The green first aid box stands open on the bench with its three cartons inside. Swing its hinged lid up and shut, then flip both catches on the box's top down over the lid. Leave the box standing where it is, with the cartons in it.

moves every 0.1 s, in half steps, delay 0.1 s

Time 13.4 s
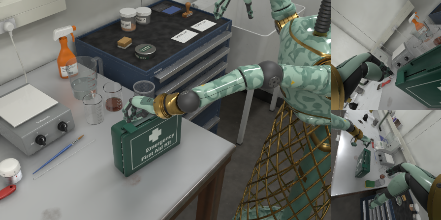C538 R554612508500600500401500490081t513490603i518589604m503590605e587589562 L481664450458590513583544465000t510458602i517461604m503455606e569624448

Lt503496498i501504499m500504498
Lt502503500i502499500m500502499
L505502503t501503501i500498501
L507502505t501502500
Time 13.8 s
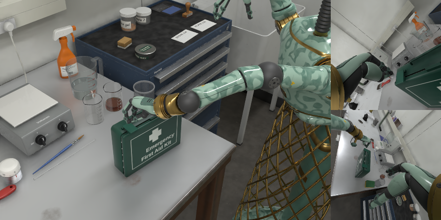C538 R553612508500600500401500490081t513490603i518589604m503590605e587589562 L480665450459590513583543465000t510460602i519462604m503455606e569625448

hold
R507500503 Li501499500
hold
hold
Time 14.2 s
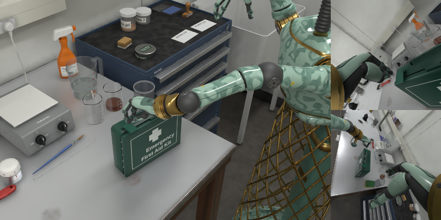C538 R554612508500600500401500490081t513490603i518589604m503590605e587589562 L480665450458590513583543465000t510461602i519461604m503455606e569625448

L512476488t500504501i501496501m500498500
L517450469t500521504i502479504m499487503
L524440449t498542502i503459503m499463502
L532444436t501547499i502456500m500461500
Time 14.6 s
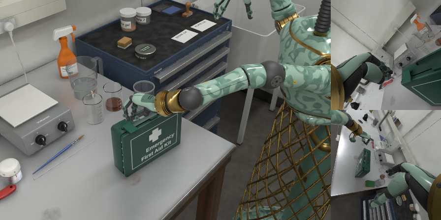C538 R553612508500600500401500490081t513490603i518589604m503590605e587589562 L481658445458590513583543465006t510470604i520454607m502449607e570623447

L534456439i500467497m501471498
L530472452t502517497i498479496m501483497
L522488476t502506499
Li498492498
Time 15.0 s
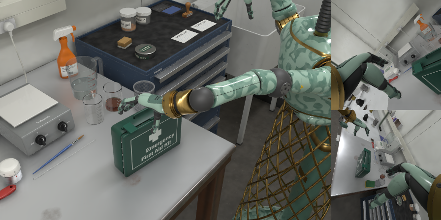C538 R554612507500600500401500490081t513490603i518589604m503590605e587589562 L486650432458590513583543465081t511510603i520416606m503412606e572624440

hold
Lm501500499
hold
Lt501499500i499500500
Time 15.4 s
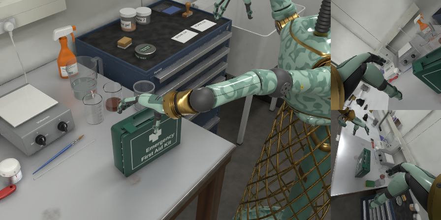C538 R553612508500600500401500490081t513490603i518589604m503590605e587589562 L486650432458590513583543465081t512511603i519411604m503410606e573624440

R504500501
hold
hold
hold
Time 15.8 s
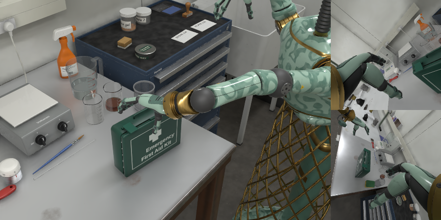C538 R553612508500600500401500490081t513490603i518589604m503590605e587589562 L487650432458590513583543465081t513510603i518411604m504410605e573624439

hold
hold
hold
hold
hold
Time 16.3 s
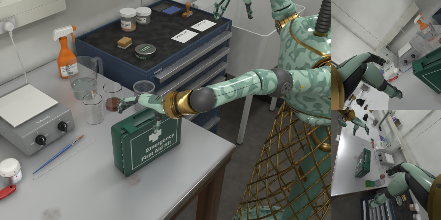C538 R553612508500600500401500490081t513490603i518589604m503590605e587589562 L486650432458590513583543465081t513510603i518411604m504410605e573624439

hold
hold
hold
hold
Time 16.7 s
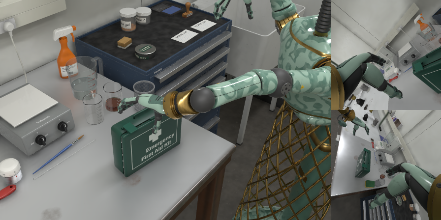C538 R553612508500600500401500490081t513490603i518589604m503590605e587589562 L486650432458590513583543465081t513510603i518411604m504410605e573624439

hold
hold
hold
hold
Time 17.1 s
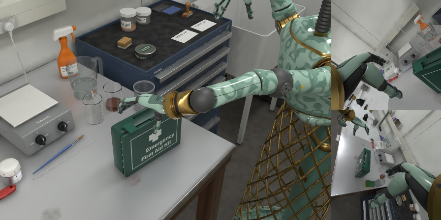C538 R553612508500600500401500490081t513490603i518589604m503590605e587589562 L486650432458590513583543465081t513510603i518411604m504410605e573624439

done
